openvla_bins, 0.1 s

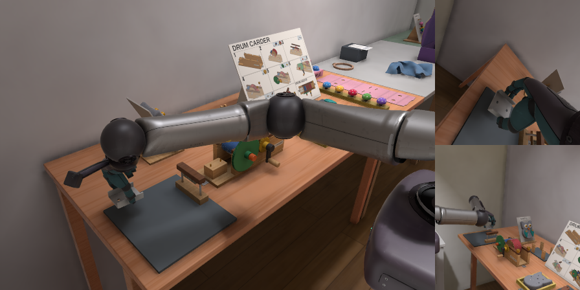R -219 110 774, 15 76 63, -65 -41 64, 48, tips 15 15 124, 24 78 125, 7 77 125, -10 40 61, -21 39 55. Base. Camera 556, 0 -86 -52

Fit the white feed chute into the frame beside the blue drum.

133 110 122 130 125 131 87 128 128 128 128 128 128 128 128 128 128 128 128 128 128 127 128 128 128
